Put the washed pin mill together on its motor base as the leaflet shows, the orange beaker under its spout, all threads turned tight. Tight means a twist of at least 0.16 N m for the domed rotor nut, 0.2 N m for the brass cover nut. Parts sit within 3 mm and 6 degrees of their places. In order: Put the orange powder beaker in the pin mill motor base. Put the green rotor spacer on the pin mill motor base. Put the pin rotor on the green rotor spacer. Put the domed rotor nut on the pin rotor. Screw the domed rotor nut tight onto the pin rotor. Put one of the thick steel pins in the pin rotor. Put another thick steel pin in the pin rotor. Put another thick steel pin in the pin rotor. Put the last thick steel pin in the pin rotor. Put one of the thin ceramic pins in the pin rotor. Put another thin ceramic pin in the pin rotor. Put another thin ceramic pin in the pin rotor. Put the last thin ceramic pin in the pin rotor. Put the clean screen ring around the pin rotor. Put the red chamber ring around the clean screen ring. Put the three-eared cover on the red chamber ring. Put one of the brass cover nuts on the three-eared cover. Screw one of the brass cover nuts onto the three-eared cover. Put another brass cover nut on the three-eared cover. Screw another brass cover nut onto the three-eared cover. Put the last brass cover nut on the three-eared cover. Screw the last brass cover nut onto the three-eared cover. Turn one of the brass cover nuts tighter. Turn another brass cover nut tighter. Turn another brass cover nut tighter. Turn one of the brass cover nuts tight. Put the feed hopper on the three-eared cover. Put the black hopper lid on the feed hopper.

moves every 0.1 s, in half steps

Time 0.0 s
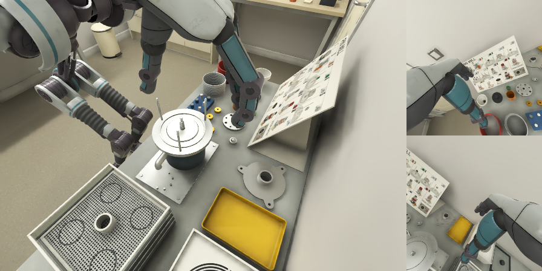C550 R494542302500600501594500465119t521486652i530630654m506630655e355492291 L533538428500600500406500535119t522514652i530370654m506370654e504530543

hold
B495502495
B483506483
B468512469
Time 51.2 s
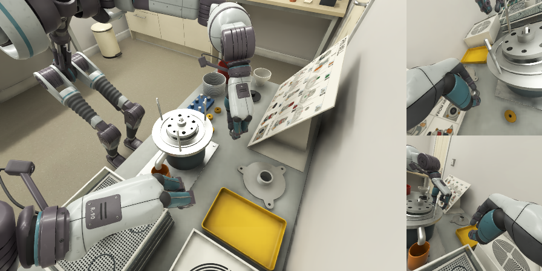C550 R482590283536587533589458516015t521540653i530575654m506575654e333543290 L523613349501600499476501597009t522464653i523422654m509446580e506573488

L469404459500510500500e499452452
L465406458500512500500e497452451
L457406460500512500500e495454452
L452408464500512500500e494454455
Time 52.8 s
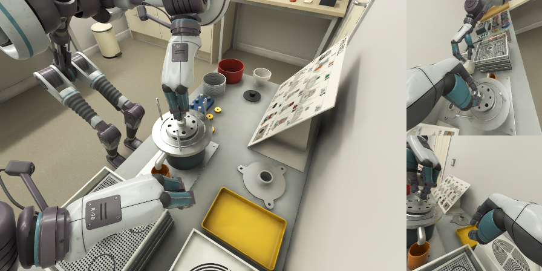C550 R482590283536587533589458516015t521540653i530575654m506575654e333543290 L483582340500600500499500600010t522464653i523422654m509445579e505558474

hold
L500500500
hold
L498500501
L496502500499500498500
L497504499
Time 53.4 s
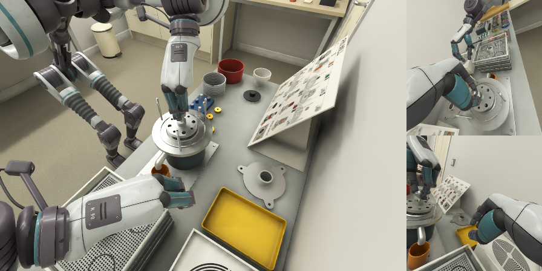C550 R482590283536587533589458516015t521540653i530575654m506575654e333543290 L482582340501600499499501600010t522464653i523422654m509445579e505558474

L499506498
L500506500
L500508500
L500508500
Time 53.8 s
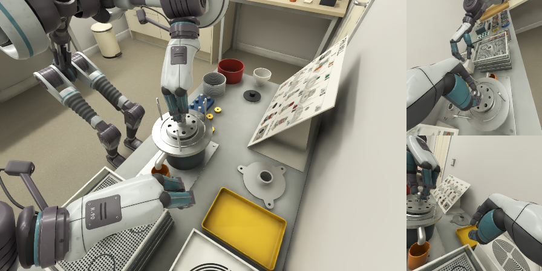C550 R482590283536587533589458516015t521540653i530575654m506575654e333543290 L482583340501600499499501600010t522464653i523422654m509445579e505559474

L500508500
L500506500
L500504500
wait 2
L501504502500502500500t500496499i500504499
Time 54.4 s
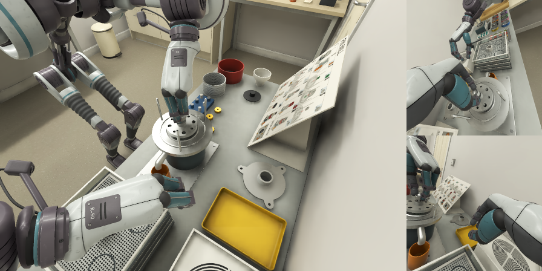C550 R481590283536587533589458516015t521540653i530575654m506575654e333543290 L482585340501600499499501600009t522463653i523421654m509445579e505560474

L501502502500504500500t501500500i500501500
L500502500500502500500t500501500i500499500
L500502500500498500500t500501500
L500502500500500500500t500501500i500499500
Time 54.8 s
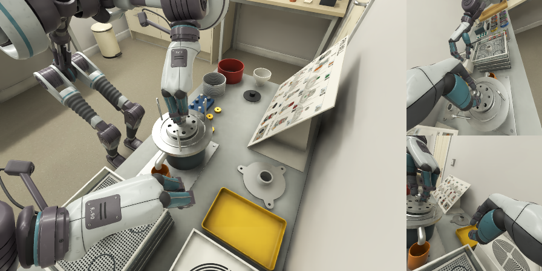C550 R481590283536587533589458516015t521540653i530575654m506575654e333543290 L482585340501600499500501600012t522464653i523420655m509445579e505560474

Lt500502500
L500500500500502500500t500505500i499495500m500500501
Lt500509500i499490500m500501507
Lt500511500i499489500m500500507
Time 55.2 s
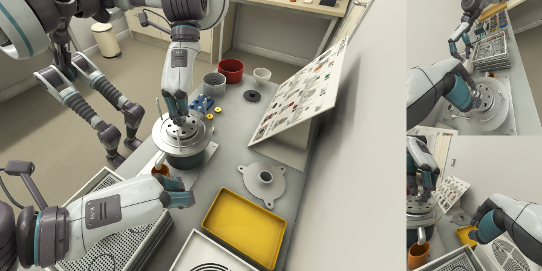C550 R482590283536587533589458516015t521540653i530575654m506575654e333543290 L483585340501600499501501600017t522468653i523416655m509445579e505560474

Li499493500m500500507
Lm500500507
L500498511m500501506e503494512
L503498527m500500504e506494530
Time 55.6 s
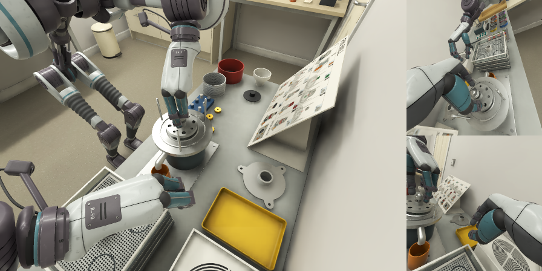C550 R481590283536587533589458516015t521540653i530575654m506575654e333543290 L482585340501600499502501600030t522477653i522407655m509446590e505560475

L496496532
L482498525
L473500524m500500501
L470502537i501507499
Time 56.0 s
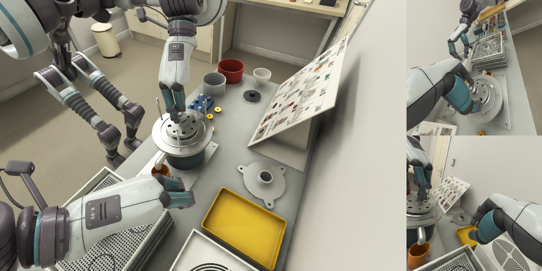C550 R481590283536587533589458516015t521540653i530575654m506575654e333543290 L480585346501600499502501600034t522477653i521401655m509446592e506559480

L488500542i501508499
L516500539i501507499
L537500521i500501500
L548502499i500498500e502498510
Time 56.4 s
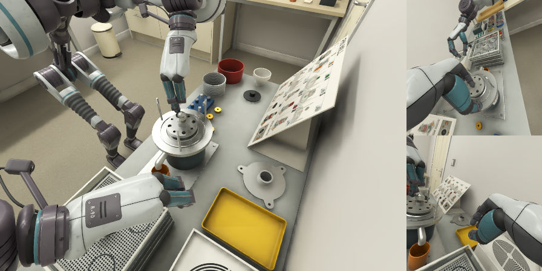C550 R482590284536587533589458516015t521540653i530575654m506575654e333543290 L481585354502600499501501600030t522478653i522409654m509446593e507561487

L545500479
L537500465i499496501
L515502459i499494501
L486502462i499493501
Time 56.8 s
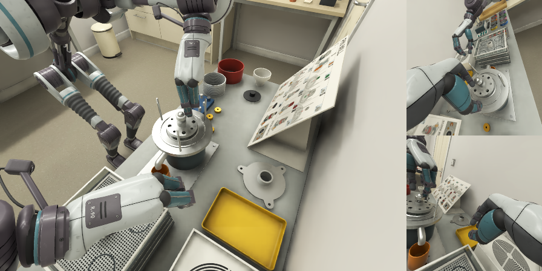C550 R482590284536587533589458516015t521540653i530575654m506575654e333544290 L489584349501600499501501600029t522477653i522409654m509446593e506560483

L462502477i500497500
L449498498i500500501
L449498517i500503500e501494508
L459500537i501507500e505494526
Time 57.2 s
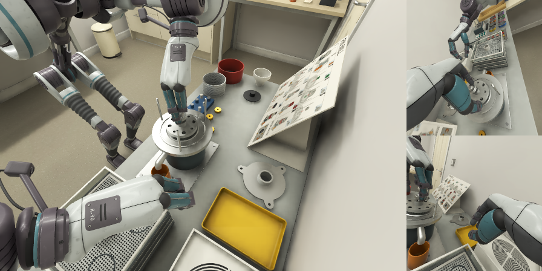C550 R481590283536587533589458516015t521540653i530575654m506575654e333544290 L480585346501600499501501600034t522477653i520399655m509446593e506560480

L484500544i501509499
L515502539i501509499
L537500521i500502500
L548502501i500499500
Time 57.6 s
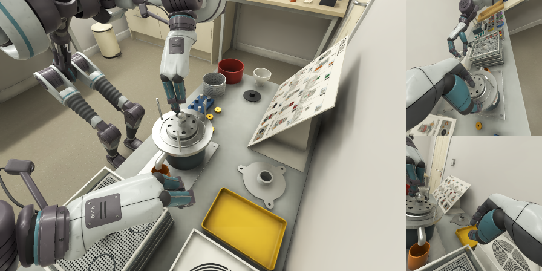C550 R482590284536587533589458516015t521540653i530575654m506575654e333544290 L480585353502600499501501600030t522478653i522409654m509446593e507560487

L546500480
L536502463i499496500
L514502457i499494501e494492461
L484502463i499495501e494490466
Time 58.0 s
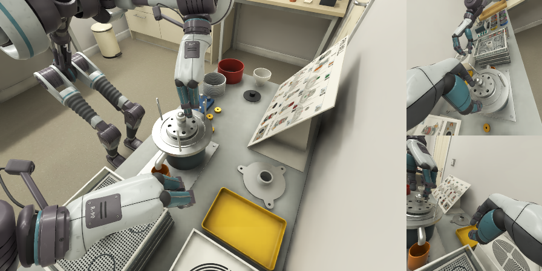C550 R482590283536588533589458516015t521540653i530575654m506575654e333544290 L489585348501600499502501600030t522477653i522407654m509446593e506560483

L461498480e496492476
L450500500i500501500e499498492
L451500518e502500510
L461500536i501507499e505500526
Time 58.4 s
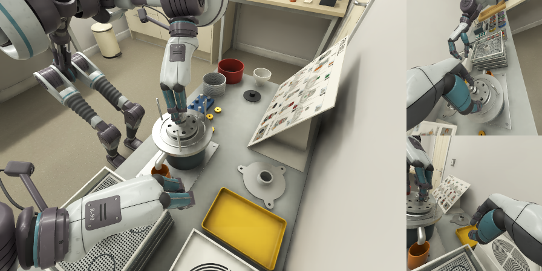C550 R481590283536587533589458516015t521540653i530575654m506575654e333543290 L480585346501600499501501600034t522477653i521400655m509446593e506559480

L484502544i501509499e506502539
L515500541i501508499
L536500524i500501500
L548504501
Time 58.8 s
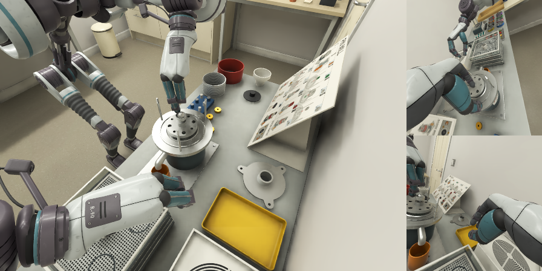C550 R482590284536587533589458516015t521540653i530575654m506575654e333543290 L481585354502600499501501600030t522478653i522409654m509446593e507560487

L545502479i500498500
L538500462
L524502464i499493501
L510502478
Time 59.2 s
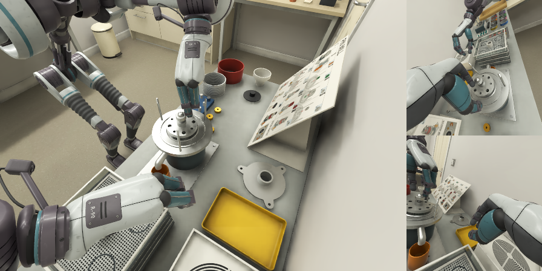C550 R482590283536588533589458516015t521540653i530575654m506575654e333543290 L489585348501600499502501600030t522477653i522408654m509446593e506561483

hold
Li500501500
L499498503
hold
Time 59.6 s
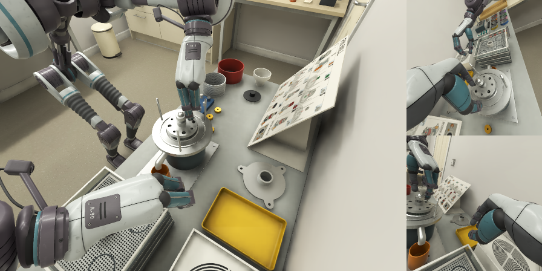C550 R481590284536587533589458516015t521540653i530575654m506575654e333543290 L489585348501600499502501600031t522477653i522406655m509446593e506561482

L497500497
L484500487
L466500482e498490479
L455500491
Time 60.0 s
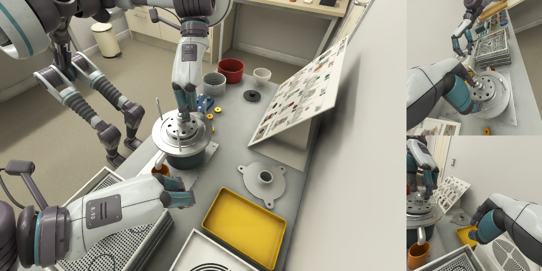C550 R482590283536587533589458516015t521540653i530575654m506575654e333543290 L487585346501600499501501600031t522477653i521406655m509446593e506560480

L447500507
L453500528i501506499
L469500544i501509499
L501500543i501509499
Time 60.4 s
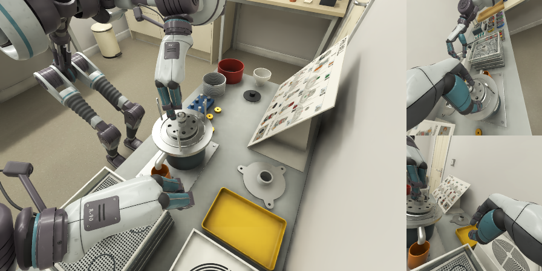C550 R481590283536587533589458516015t521540653i530575654m506575654e333544290 L478585348502600499501501600032t522477653i522404654m509446593e506560483

L529502531
L545502509i500499500e502498521
L548502490
L542500471i499496501
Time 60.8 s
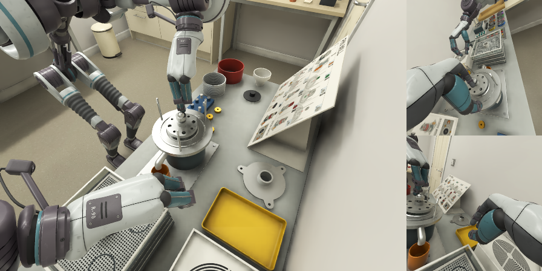C550 R482590284536587533589458516015t521540653i530575654m506575654e333543290 L485585353501600499502501600028t522477653i523412654m509446593e507560487

L529504460
L500502459i499492501
L473502468
L454498489i500499500
